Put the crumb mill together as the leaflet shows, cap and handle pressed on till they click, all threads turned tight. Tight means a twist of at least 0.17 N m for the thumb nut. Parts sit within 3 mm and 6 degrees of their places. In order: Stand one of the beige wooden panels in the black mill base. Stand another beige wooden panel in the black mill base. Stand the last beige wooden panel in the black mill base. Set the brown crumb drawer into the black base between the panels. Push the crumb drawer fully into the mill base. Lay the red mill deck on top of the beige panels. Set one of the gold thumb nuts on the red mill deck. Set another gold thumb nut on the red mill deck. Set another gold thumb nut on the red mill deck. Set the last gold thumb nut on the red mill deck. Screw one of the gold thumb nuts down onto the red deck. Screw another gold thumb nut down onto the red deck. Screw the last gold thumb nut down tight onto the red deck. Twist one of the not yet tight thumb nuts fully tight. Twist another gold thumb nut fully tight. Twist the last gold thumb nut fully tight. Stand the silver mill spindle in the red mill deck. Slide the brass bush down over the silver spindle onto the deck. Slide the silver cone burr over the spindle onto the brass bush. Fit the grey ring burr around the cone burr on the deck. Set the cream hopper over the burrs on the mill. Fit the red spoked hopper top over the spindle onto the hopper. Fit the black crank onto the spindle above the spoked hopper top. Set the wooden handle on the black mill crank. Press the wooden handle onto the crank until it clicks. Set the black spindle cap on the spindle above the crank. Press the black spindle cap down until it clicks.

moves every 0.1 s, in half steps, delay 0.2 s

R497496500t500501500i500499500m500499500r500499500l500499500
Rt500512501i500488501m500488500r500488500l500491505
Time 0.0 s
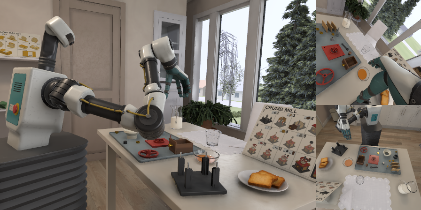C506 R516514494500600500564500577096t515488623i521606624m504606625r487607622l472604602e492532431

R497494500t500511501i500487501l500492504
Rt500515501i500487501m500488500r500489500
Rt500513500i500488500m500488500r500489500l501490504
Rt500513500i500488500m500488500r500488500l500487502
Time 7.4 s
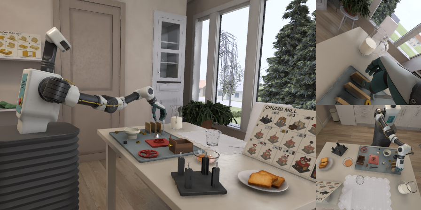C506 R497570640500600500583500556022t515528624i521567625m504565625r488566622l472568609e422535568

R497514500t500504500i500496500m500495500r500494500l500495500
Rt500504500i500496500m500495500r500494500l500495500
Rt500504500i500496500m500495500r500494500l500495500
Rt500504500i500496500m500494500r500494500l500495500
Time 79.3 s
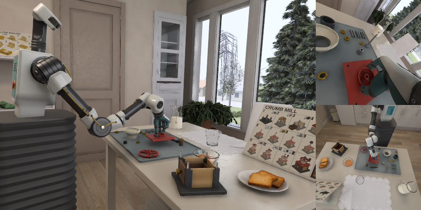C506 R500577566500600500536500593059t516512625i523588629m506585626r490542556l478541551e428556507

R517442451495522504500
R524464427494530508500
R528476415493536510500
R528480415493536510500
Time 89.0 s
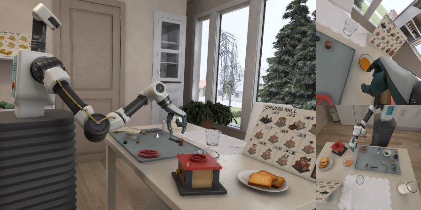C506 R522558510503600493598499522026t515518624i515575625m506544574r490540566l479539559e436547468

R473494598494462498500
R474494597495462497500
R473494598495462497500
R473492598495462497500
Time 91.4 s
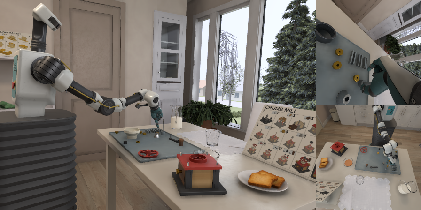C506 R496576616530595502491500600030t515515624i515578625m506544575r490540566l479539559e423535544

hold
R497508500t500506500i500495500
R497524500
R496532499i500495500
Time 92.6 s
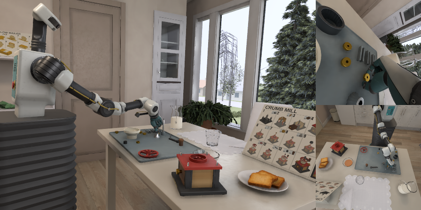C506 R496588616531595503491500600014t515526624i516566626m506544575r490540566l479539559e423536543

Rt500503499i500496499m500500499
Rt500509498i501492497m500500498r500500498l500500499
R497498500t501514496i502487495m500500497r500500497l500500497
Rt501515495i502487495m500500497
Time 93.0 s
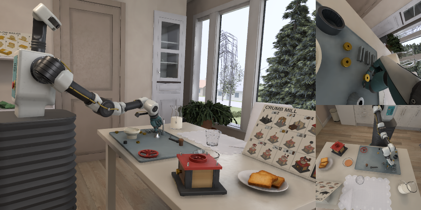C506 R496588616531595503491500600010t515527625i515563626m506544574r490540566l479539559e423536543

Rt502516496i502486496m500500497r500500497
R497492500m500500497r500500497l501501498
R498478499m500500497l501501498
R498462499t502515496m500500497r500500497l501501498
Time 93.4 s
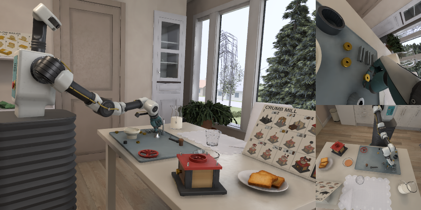C506 R496588616531595503491500600009t515529624i515562625m506544571r490540563l479539557e423536543

R496454499m500500497r500500497l500500498
R496458499
R497472500m500500497r500501497l500500498
hold
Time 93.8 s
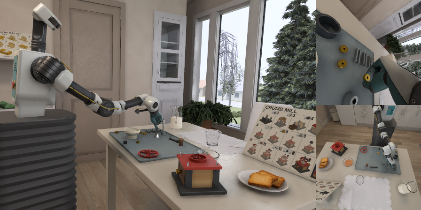C506 R496581616531595503491500600009t515529624i515562626m506544567r490540559l479540554e423536543

hold
Rm500501497r499501499l500501499
hold
hold
Rr500501499l500501499
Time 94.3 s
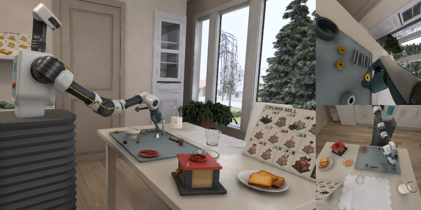C506 R496579616531595503491500600009t515529624i515562626m506544564r490541557l479540552e423536543

R498498499
hold
hold
hold
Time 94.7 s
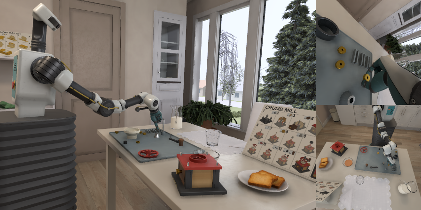C506 R496579616531595503491500600009t515529624i515562626m506545562r490542556l478542551e423536543

R499466494
R501440484
R511432459500504500500
R520446433500506500500
R526464413500508500500
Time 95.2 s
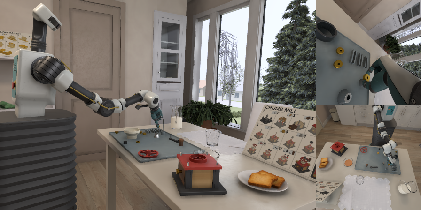C506 R496575615531595503491500600009t515529624i515562626m506545562r490542556l478542551e423536543

R530480401500508500500
R532490398499508502500
R533490396499510502500
R533490396500510500500
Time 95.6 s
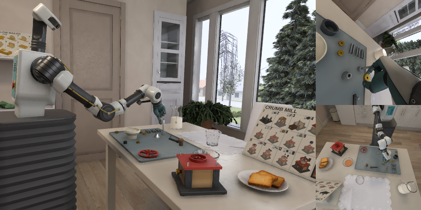C506 R502566598531595502497499600009t515529624i515562626m506545562r490542556l478542551e426542534

R532492398500508500500
R532492398498508499500
R532492395497510500500
R531492397499510502500
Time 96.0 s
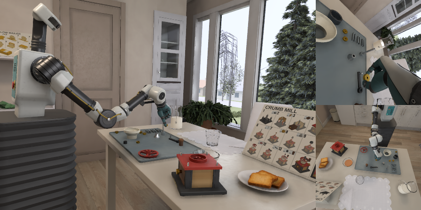C506 R510565576531595500503499600009t515529624i515562626m506545562r490542556l478542551e432548518

R532490398500508500500
R532490398500508500500
R532492398500510500500
R532490398500510500500
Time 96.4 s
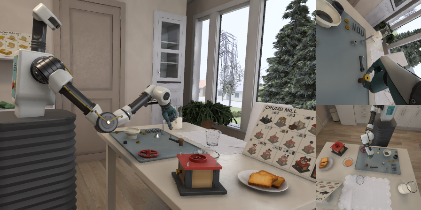C506 R517564554531595497510500600009t515529624i515562626m506545562r490542556l478542551e438549499

R533490396500508500500
R532490398500508500500
R532492398500510500500
R533492396500510500500
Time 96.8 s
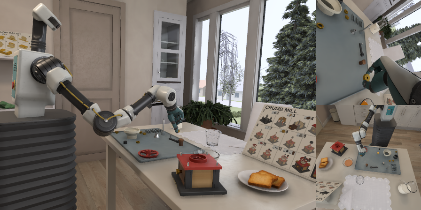C506 R523563535530595495516500599009t515529624i515562626m506545562r490542556l478542551e442545479

R532490398500508500500
R532490398498508499500
R531490397498510499500
R532490398500510500500
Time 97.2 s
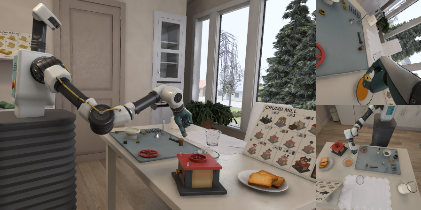C506 R532562510530595493523500597009t515529624i515562626m506545562r490542556l478542551e443536461

R532490398500510500500
R532490398500508500500
R531490397498508499500
R531490400498510499500
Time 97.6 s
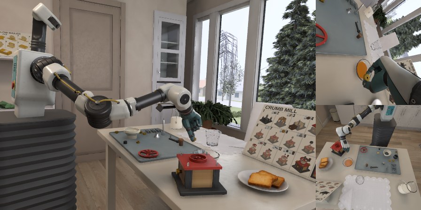C506 R539561488529595491529500596009t515529624i515562626m506545562r490542556l478542551e444527451

R528492407500508500500
R519500431500506500500
R510508458498504499500
R501506481
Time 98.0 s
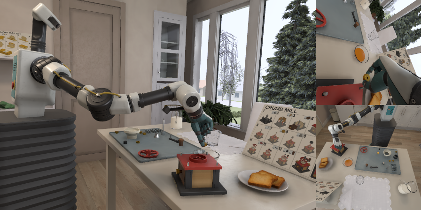C506 R546560469528595489535500594009t515529624i515562626m506545562r490542556l478542551e448520451

hold
hold
hold
hold
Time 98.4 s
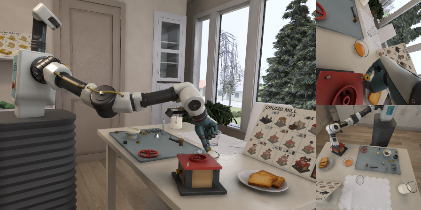C506 R549561461528595489537500593009t515529624i515562626m506545562r490542556l478542551e450518453

hold
R493494503
R492494504
hold
hold
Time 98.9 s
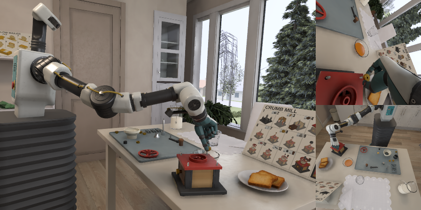C506 R549561461528595488537501593009t515529624i515562626m506545562r490542556l478542551e449518453

hold
R493502500501500498500t503515495r500501500
R492508501
R493514500501500498500
R494512501
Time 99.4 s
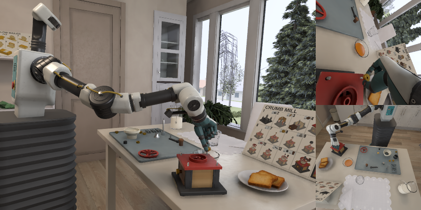C506 R548562461529595489537500593009t515529624i515562626m506545562r490543556l478542551e449519452

R494508501
hold
hold
Rt501511497i502489496
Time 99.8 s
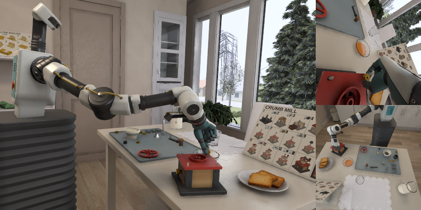C506 R548565461529595489537499593009t516529624i515562626m506545562r490543556l478542551e448520452

R494494501t500504499i500496499
Rt500499500i500501500
R494490501t500497500i500503500
R494476501t500495500i500505500
R494462501t500487500i500514499m500499505r500498503l500498504
R494468501t500490500i500511499m500499504r500497504l500499503
Rt499494500i500507500m500500506r500498506l501498506
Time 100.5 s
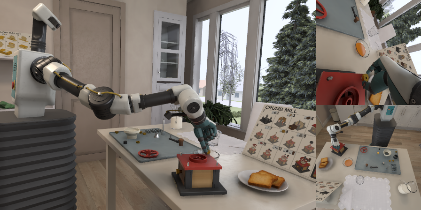C506 R548562461529595489537499593015t516525624i515567626m506545563r490543556l478542551e448519452

Rm500500506l500500503
Rm500500506r500500503l500500503
R493494503t500498500i500502500m500499505r500500502l500500502
R486484520500500503500r500500502
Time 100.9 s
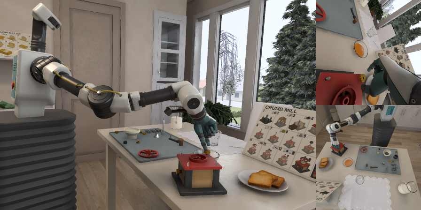C506 R548560461529595489537499593028t515517624i515576626m506544570r490541562l478540556e448518451

R476476542502498504500r500500502
R462486568503498507500r500500502l500500501
R451500590503496510500r500500502
R447510600504496512500
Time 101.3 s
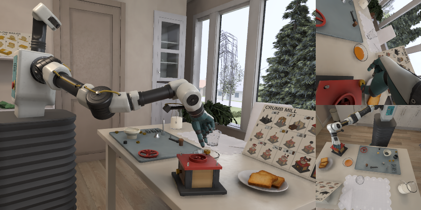C506 R545557467527596490536499593030t515515624i515578626m506543574r490540565l478540558e447519449

R449512601506496512500l501499501
R449512601506496512500
R448512603504496512500
R449512601504496512500
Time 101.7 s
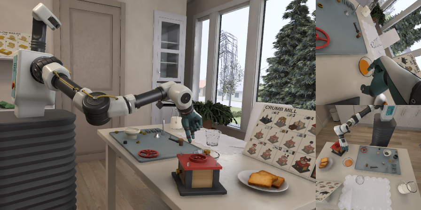C506 R536560485521598493534500594030t515515624i515578626m506543574r490540566l478540559e443524448

R451510602505496511500
R451510602505496511500
R449512604504496512500
R449512601504496512500
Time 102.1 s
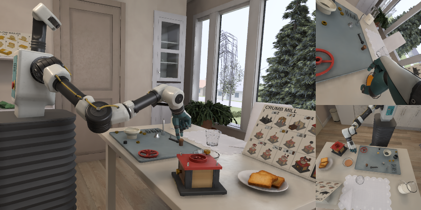C506 R524563510511599496531500595030t515515624i515578626m506543574r490540566l479539560e443534456

R449512601504496512500
R449512601504496512500
R449512604504496512500
R452510600504496512500
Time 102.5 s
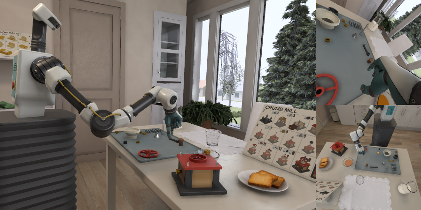C506 R514567531502600499528500596030t515515624i515578626m506543574r490540566l479539560e441544472

R452510600505496511500
R451512602505496511500
R449512601502496511500
R449512601502496511500
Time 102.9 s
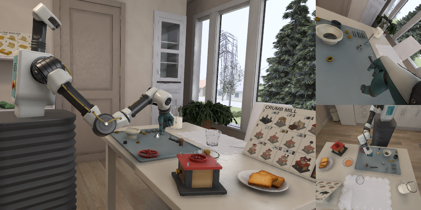C506 R503570553494600502525500597030t515515624i515578626m506543574r490540566l479539560e437550492

R451512602504496512500
R451512602504496512500
R452512600502496511500
R449512601502496511500
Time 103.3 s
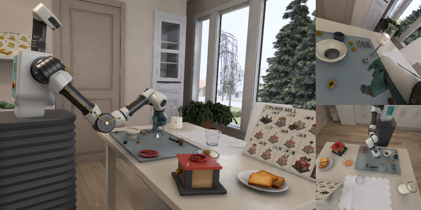C506 R493573575484599504523500597030t515515624i515578626m506543574r490540566l479539560e432551511

R450512599502496511500
R452512600505496511500
R454512597503496510500
R459510579501498508500
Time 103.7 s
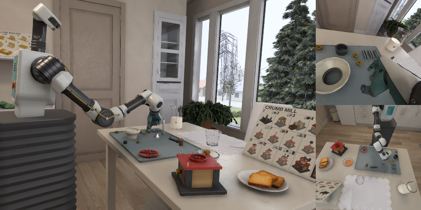C506 R482577596476597504519501598030t515515624i515578626m506543574r490540566l479539560e426547527

R469504559503498507500
R483500532
hold
hold
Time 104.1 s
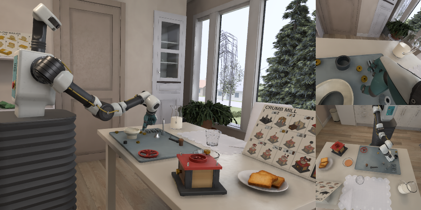C506 R475579612469595505517500599030t515515624i515578626m506543574r490540566l479539560e424541538

hold
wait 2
R498498499
R501498498
hold
